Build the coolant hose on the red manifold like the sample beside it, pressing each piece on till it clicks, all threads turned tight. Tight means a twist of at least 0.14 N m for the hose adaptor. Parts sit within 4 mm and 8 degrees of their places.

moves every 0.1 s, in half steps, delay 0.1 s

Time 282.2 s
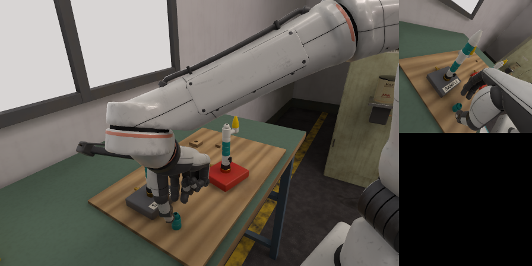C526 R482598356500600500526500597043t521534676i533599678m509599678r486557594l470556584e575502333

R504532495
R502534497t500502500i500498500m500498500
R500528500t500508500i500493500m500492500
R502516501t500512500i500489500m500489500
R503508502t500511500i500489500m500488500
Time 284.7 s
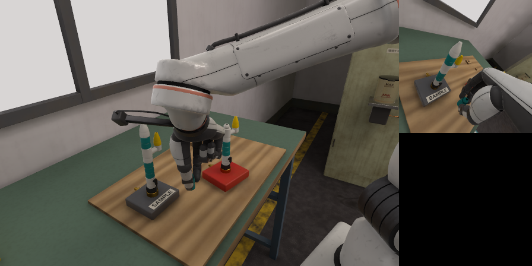C526 R494584371500600499503501600011t522551675i534585678m508583677r486561579l469560572e602500335

R556416577502456501500
R558416576502458501500
R556420574503464500500
R555426576503470500500
R551444571502480501500
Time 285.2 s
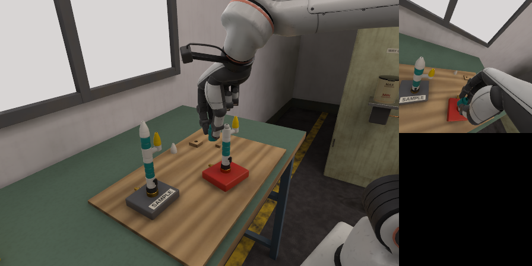C526 R509562392500600499465501594011t522551675i534586678m508582677r486561579l469560572e621504323

R543468559503488502500
R526502535i496479492
R510526516503500500500
R503524505
hold
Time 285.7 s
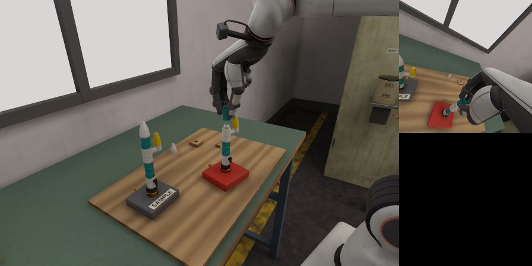C526 R517560403500600499457500591011t522552675i535586678m508582676r486561579l469560572e620505318

hold
hold
R502506497505500504500
R504512495509500507500
R502516497507500508500
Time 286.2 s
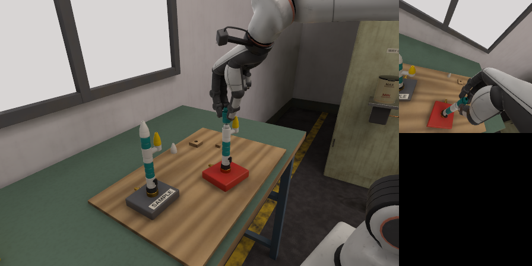C526 R517561403498600502458497591011t522552675i535586678m508582676r486561579l469560572e624506317

R500518500
R502520501
R502520501t502531487i495478491m500488494
R502520501
R500528500
